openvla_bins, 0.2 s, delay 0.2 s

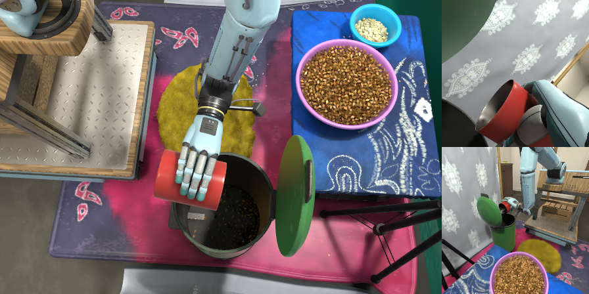R -46 74 788, -28 90 33, -1 34 -94, 96, tips 17 -16 122, 22 111 122, 3 103 126, -13 104 122, -28 106 101. Camera 1235, -1 -33 -94

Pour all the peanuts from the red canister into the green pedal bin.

134 114 130 125 154 115 247 128 128 128 128 128 128 128 128 128 128 128 128 128 128 128
